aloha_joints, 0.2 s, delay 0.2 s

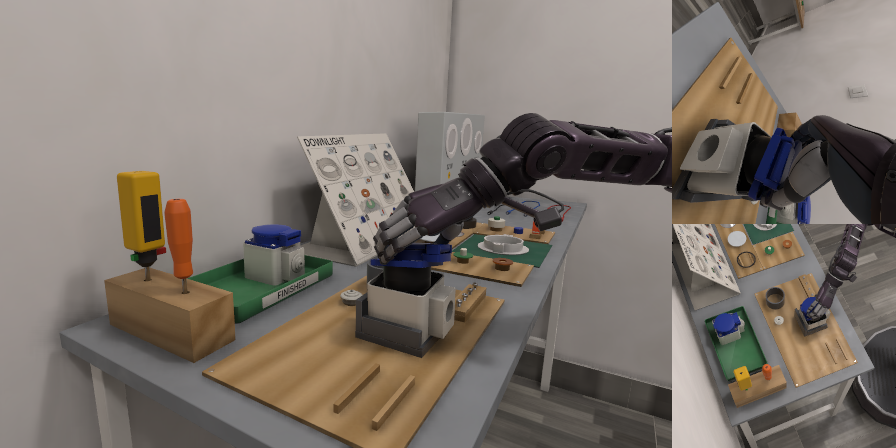R joints 85 43 -82 116 65 -49 -15, 516 -20 112, 57 -1 -82, 9 99 6, 64, tips 10 2 105, 10 80 104, 1 78 105, -12 78 102, -23 73 92. Torso joints 547. Base. Camera 131 372 283, 80 -56 -23, -57 -82 0
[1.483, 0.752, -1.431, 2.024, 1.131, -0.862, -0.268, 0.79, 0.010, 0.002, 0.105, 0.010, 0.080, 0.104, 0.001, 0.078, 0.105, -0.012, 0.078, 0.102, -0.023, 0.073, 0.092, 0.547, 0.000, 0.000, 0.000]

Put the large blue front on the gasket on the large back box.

[1.515, 0.729, -1.439, 2.011, 1.175, -0.920, -0.282, 0.61, 0.013, 0.031, 0.103, 0.017, 0.062, 0.105, 0.004, 0.068, 0.104, -0.010, 0.074, 0.102, -0.023, 0.074, 0.092, 0.546, 0.000, 0.000, 0.000]
